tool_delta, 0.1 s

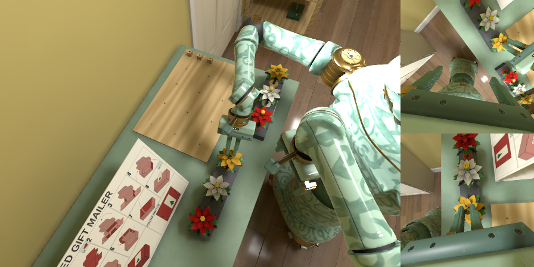R 75 793 333, -14 87 -47, -96 0 28, 13. L 203 624 210, 0 100 0, -24 0 97, 110. Base. Camera 1696, -3 89 45, 100 4 0

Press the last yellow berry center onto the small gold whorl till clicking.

R500500508500500500494 L500500500 B500500500
